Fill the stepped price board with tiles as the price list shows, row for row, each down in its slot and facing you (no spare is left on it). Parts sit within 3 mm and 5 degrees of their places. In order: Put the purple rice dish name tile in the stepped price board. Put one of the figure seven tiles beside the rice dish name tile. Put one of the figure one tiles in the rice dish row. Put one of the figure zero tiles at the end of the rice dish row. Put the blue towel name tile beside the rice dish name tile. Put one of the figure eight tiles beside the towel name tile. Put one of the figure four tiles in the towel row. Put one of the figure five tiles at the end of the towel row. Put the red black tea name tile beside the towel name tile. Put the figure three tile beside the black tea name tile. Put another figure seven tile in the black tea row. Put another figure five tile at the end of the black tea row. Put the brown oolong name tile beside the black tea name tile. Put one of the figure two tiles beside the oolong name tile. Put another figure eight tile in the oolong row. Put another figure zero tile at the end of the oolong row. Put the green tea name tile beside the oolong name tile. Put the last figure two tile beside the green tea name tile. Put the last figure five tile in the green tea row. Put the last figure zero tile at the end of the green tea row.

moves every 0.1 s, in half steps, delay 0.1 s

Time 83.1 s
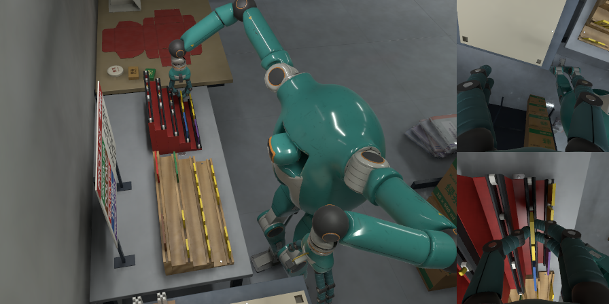C550 R460794584500600500598500520001t500490644i512508646m488508646e523698600 L558732353501600500457500590126t500575645i512426647m488426647e629695351

R500510500
R497510499
R497510499
R500510500
R500510500
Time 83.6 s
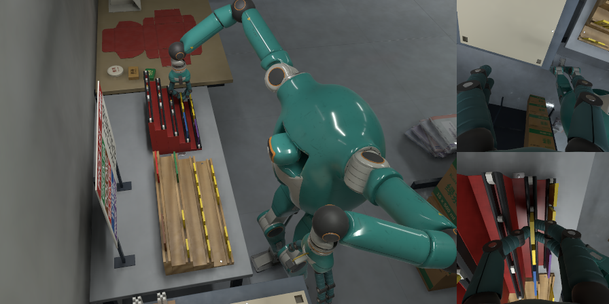C550 R459797584500600500598500521001t500490644i512508646m488508646e521699600 L558732353501600500457500590126t500575645i512426647m488426647e629695351

R500508500
R500504500
R500502500
hold
hold
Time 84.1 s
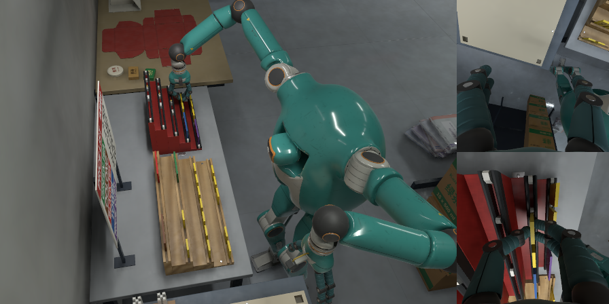C550 R459798584500600500598500521001t500490644i512508646m488508646e521700599 L558732353501600500457500590126t500575645i512426647m488426647e629695351

Rt500508497i500494498m500494498
Rt500499500i500499500m500499500
Rt500498500i500501500m500501500
Rt500498500i500503500m500503500
Rt500497500i500504500m500504500
Rt500494500i500507500m500507500
Rt500495500i500506500m500506500
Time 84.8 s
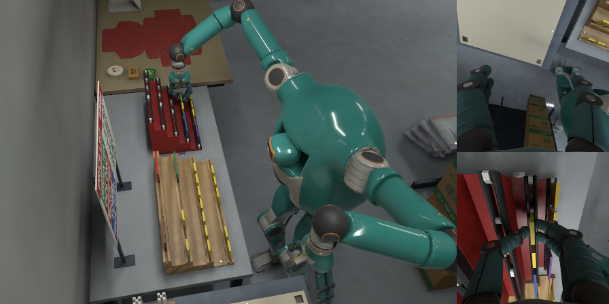C550 R459798584500600500598500521008t500486645i512511646m488511646e521700599 L558732353501600500457500590126t500575645i512426647m488426647e628695351

Rm500505500
hold
Rt500499501
Ri500501501
hold
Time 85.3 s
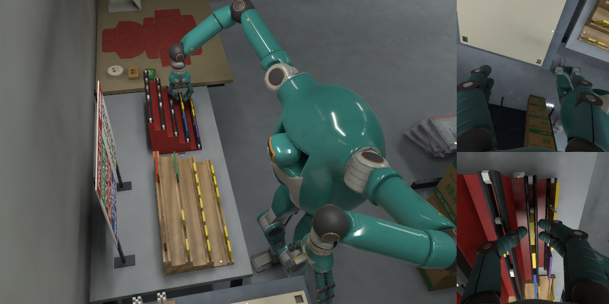C550 R459798584500600500598500521018t500482645i512517646m488517646e521700599 L558732353501600500457500590126t500575645i512426647m488426647e629695351

Ri500501500
hold
hold
R500484500
R502464499
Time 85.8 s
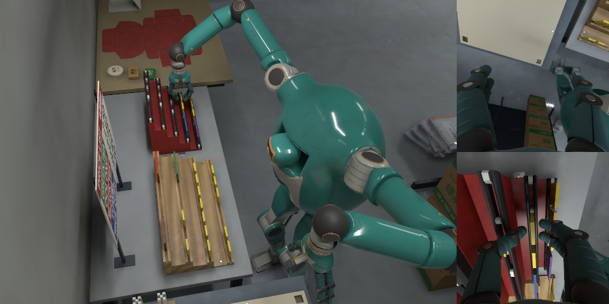C550 R459798584500600500598500521019t500481646i512518646m488517646e521699599 L558732353501600500457500590126t500575645i512426647m488426647e629695351

R503442492
R506430483
R513438467
R521456447
R527478425
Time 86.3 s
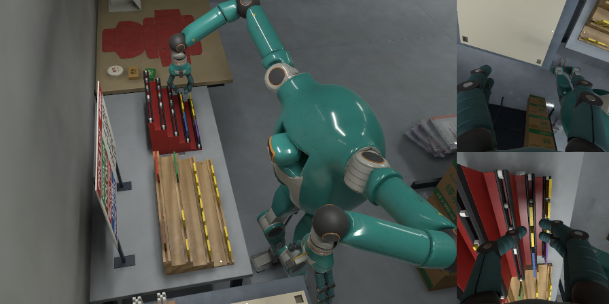C550 R461784580500600500598500521019t500481646i512518646m488517646e526694600 L558732353500600500457500590126t500575645i512426647m488426647e629695351

R532496411
R536512403
R538522402500500500500
R539528401
R539530401
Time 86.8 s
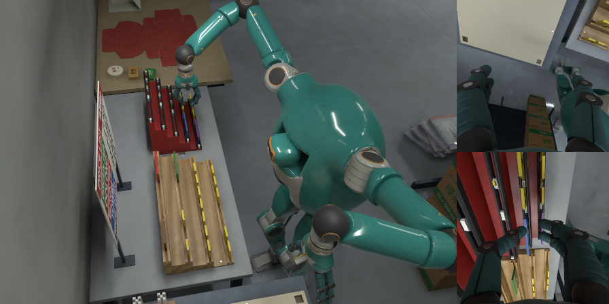C550 R470783556500600500598500521019t500481646i512518646m488517646e524695599 L558732353501600500457500590126t500575645i512426647m488426647e628695351

R539530401
R540528403
R540528403498502501500e435558471
R542528403e432560462
R542528403e428566451
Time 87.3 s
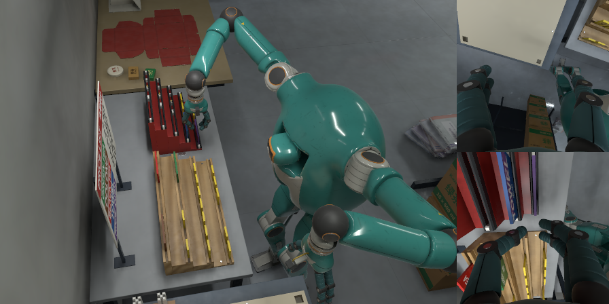C550 R481791530500600500598500521019t500481646i512518646m488517646e509709595 L558732353501600500457500590126t500575645i512426647m488426647e629695351

R544530402500500500500e425574439
R542526403e429574426
R543526404e436570417
R539526417500502500500
R530522433
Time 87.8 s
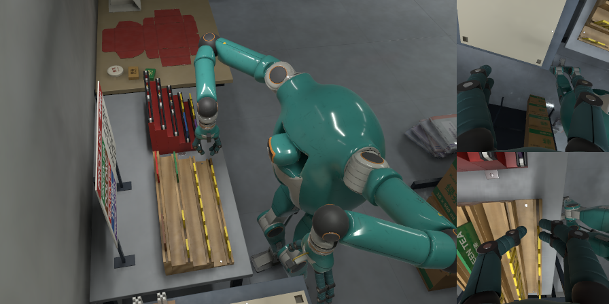C550 R494799501500600500598500521019t500481646i512518646m488517646e487731573 L558732353500600500457500590126t500575645i512426647m488426647e629695351

R520520458
R509512479
R502506495
R500504500
hold
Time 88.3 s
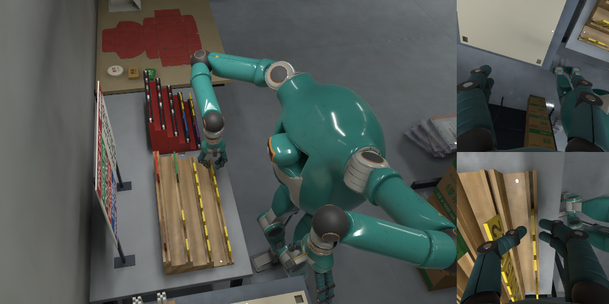C550 R497802493500600500598500520019t500481646i512518646m488517646e484736567 L558732353501600500457500590126t500575645i512426647m488426647e628695351

hold
hold
R500516500
R500532500t500505500i500496500m500497500
R500534500m500496500
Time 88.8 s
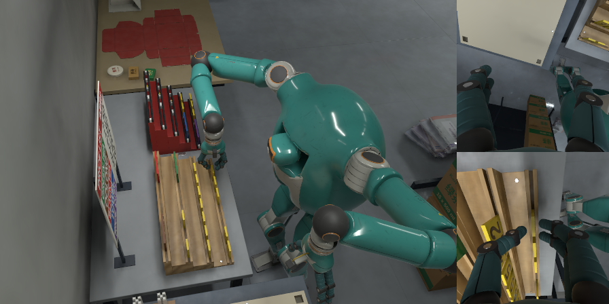C550 R497806493500600500598500520018t500482646i512517646m488517646e484738566 L558732353501600500457500590126t500575645i512426647m488426647e628695351

R500526500t500506500i500495500m500496500
R500516500t500506500i500495500m500496500
Rt500505500i500495500m500496500
Rt500506500i500495500m500496500
Rt500503500i500495500m500496500
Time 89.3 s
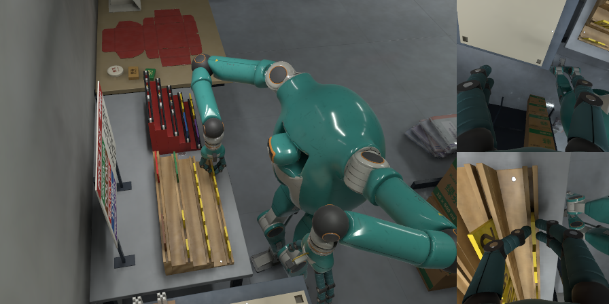C550 R497810493500600500598500520004t500490646i512511647m488511647e485740566 L558732353500600500457500590126t500575645i512426647m488426647e628695351

Rt500503498i500498499m500498499
Rt500510495i500493497m500494497
R500498500t500516491i500489494m500489495
R500484500t500517491i500487494m500488495
R499468503m500488495
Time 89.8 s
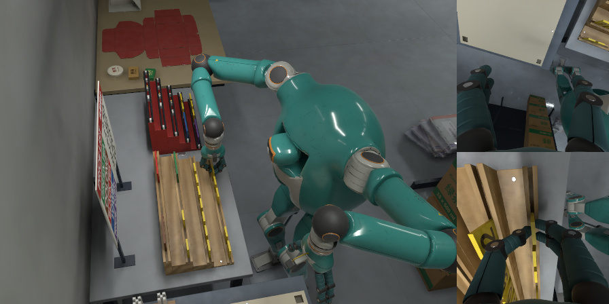C550 R497809493500600500598500520001t500492645i512509646m488510646e485740566 L558732353501600500457500590126t500575645i512426647m488426647e628695351

R494456513
R487450528
R476450556
R466456579
R462460592
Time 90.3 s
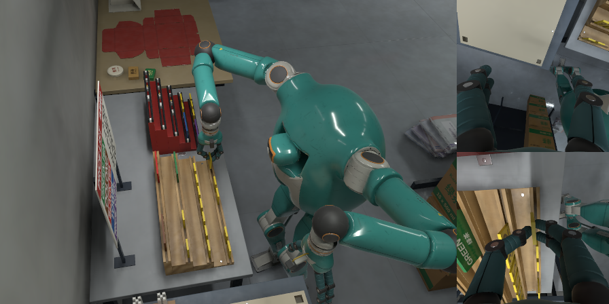C550 R492796505500600500598500520001t500492645i512509646m488510646e491726579 L558732353500600500457500590126t500575645i512426647m488426647e628695351

R461462594
R461462594
R461462594
R461460594
R461460594501500497500
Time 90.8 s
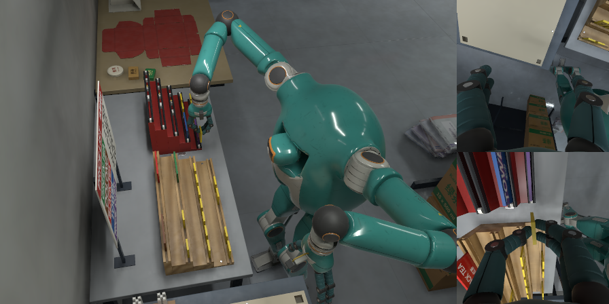C550 R483787527500600500598500520001t500492645i512509646m488510646e507710594 L558732353500600500457500590126t500575645i512426647m488426647e629695351

R461460594
R463462593
R464462595
R465462593e549470509
R465460595e540480508
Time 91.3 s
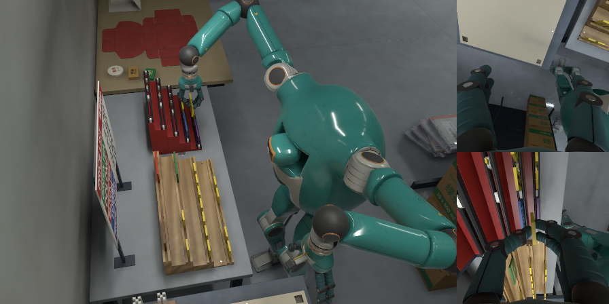C550 R472776553500600500598500519001t500492645i512509646m488510646e525694599 L558732353500600500457500590126t500575645i512426647m488426647e628695351

R467462592500500500500
R466462596
R466470596
R465482595500500500500
R468498589
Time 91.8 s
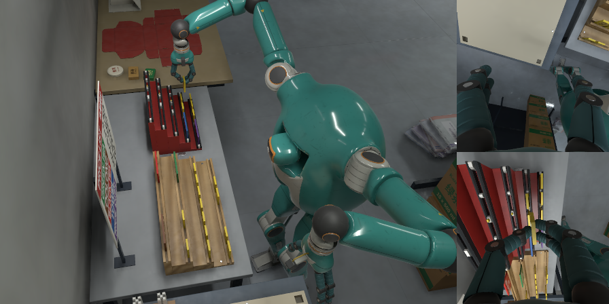C550 R462767582500600500598500519001t500492645i512509646m488510646e532690600 L558732353501600500457500590126t500575645i512426647m488426647e628695351

R473520575
R479542557
R486568537
R493588520
R497586508
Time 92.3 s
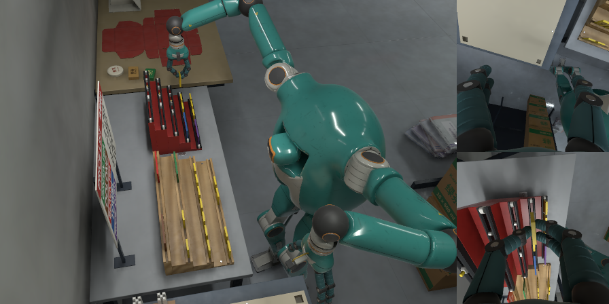C550 R457780596500600500598500519001t500492645i512509646m488510646e526694600 L558732353500600500457500590126t500575645i512426647m488426647e629695351

R499574503
R500548500
R500526500
R500508500
R500504500
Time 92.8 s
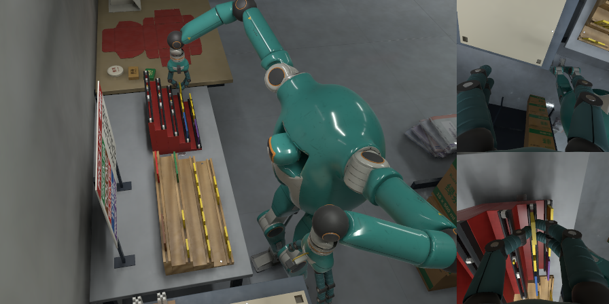C550 R457792596500600500598500519001t500492645i512509646m488510646e523698600 L558732353500600500457500590126t500575645i512426647m488426647e629695351

hold
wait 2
R500502500
R499506503500504500500t500515493i500487494m500487494
R499510503
R500512500
